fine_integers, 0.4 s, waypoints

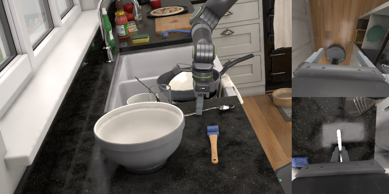R 381 -582 14, -1 -18 -98, -100 3 0, 9. L 596 -67 224, 0 0 -100, 0 -100 0, 110. Camera 1678 -661 641, -92 -7 -39, -1 99 -15
38141,-58232,1399,20927,-21592,1864,875,59586,-6743,22421,-31403,-35,43,11000

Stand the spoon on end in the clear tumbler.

31858,-56816,11252,17840,-20099,5950,40,59579,-6744,22425,-31412,-31,26,11000
